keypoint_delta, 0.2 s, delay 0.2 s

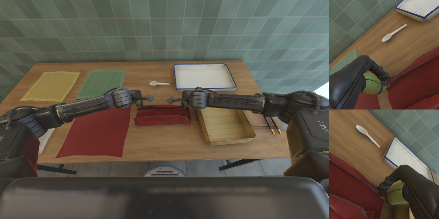R 110 550 380, 1 100 2, -2 -2 100, 0, tips 15 38 125, 24 48 125, 7 50 126, -10 43 56, -22 42 51. L -137 550 382, 4 100 0, 1 0 -100, 0, tips 15 -40 125, 24 -50 125, 6 -50 125, -10 -43 56, -22 -42 51. Base. Head 0 57. Camera 584, 0 84 54, 100 0 0

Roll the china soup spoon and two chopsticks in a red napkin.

R501491493t502520492i497492497m498491496r500500500l500500500 L500490492t502481492i497510496m499508496r500500500l501501501 B500500500
